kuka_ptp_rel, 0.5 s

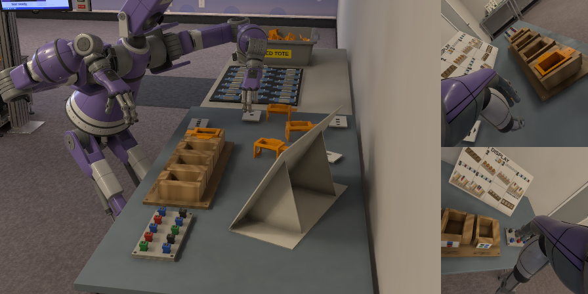R joints 118 91 -54 123 87 -85 33, 432 -360 248, 0 0 -100, 100 0 0, 96, tips 15 -12 123, 21 106 124, 4 106 125, -13 107 122. L joints 145 70 -110 116 108 -52 -19, 476 200 133, 1 1 -100, -51 86 0, 28, tips 15 -25 125, 24 -68 125, 6 -69 126, -10 -40 66. Torso joints 331. Base. Camera 1726 -1422 843, -60 70 -39, 76 65 0

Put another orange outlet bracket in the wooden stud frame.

R: PTP_REL {A1 -0.02, A2 -0.02, A3 -0.02, A4 -0.05, A5 -0.02, A6 0.02, A7 -0.03}
L: PTP_REL {A1 -6.05, A2 1.66, A3 6.71, A4 -18.93, A5 19.04, A6 -29.78, A7 -52.54}
L: GRIP(28.4)
